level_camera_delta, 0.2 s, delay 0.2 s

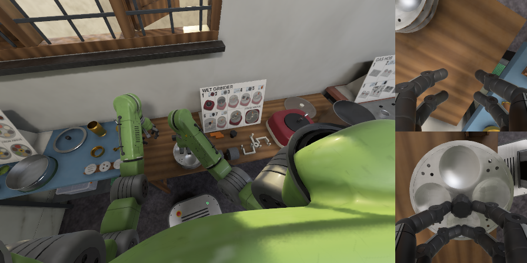R -66 653 303, 0 100 0, 11 0 -99, 24, tips 18 -19 145, 18 21 145, -18 5 140, -18 -5 140. L -263 622 350, 0 100 0, -80 0 -60, 37, tips 18 26 146, 18 -27 147, -18 -27 147, -18 27 147. Base. Camera 784, 0 85 53, 100 0 0

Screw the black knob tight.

R505504516500607500485t500529485i500458476m500476485r500524485 L500500500500500500501t500500500i500500500m500500500r500499500 B500500500
